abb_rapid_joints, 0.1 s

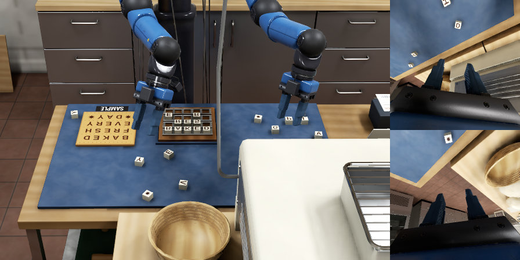R joints -18 62 36 -25 -78 52, 803 -76 273, 44 -29 -85, 55 84 0, 44. L joints 15 58 47 15 -96 -55, 752 337 271, 23 -21 -95, 68 74 0, 44. Torso joints 788. Base. Camera 2104 35 1203, -81 2 -58, 2 100 1
T_ROB_R: MoveAbsJ [-18.1,62.1,36.0,-24.8,-78.1,52.1], vmax, fine, tool0;
T_ROB_R: g_MoveTo 43.6;
T_ROB_L: MoveAbsJ [15.2,58.2,47.5,15.4,-95.7,-54.8], vmax, fine, tool0;
T_ROB_L: g_MoveTo 43.8;
Set_torso [788.2];
Set_base [0.0,0.0,0.0];

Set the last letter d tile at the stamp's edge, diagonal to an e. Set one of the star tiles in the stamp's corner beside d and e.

T_ROB_R: MoveAbsJ [-18.1,62.6,36.3,-24.8,-78.9,51.8], vmax, fine, tool0;
T_ROB_L: MoveAbsJ [15.2,58.6,47.8,15.5,-96.4,-54.6], vmax, fine, tool0;
Set_torso [763.0];
Set_base [-0.1,-0.1,0.0];
